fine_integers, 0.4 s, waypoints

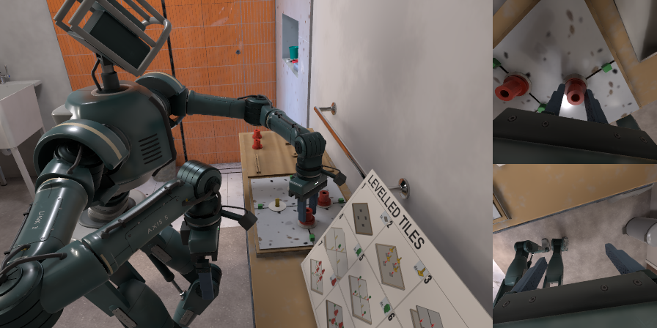R 320 -286 128, -1 0 -100, 16 -99 0, 110. L 515 20 58, 0 -1 -100, -60 -80 1, 37. Base. Camera 494 -786 635, -16 87 -46, 99 15 -5
31955,-28624,12848,-31301,-2502,104,11000,51511,1962,5787,29691,-9954,25,3705,0,0,0

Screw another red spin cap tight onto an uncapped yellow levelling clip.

31934,-28632,12901,-31167,-2489,179,11000,51496,1970,5829,31082,4190,-15,3704,1,-14,0
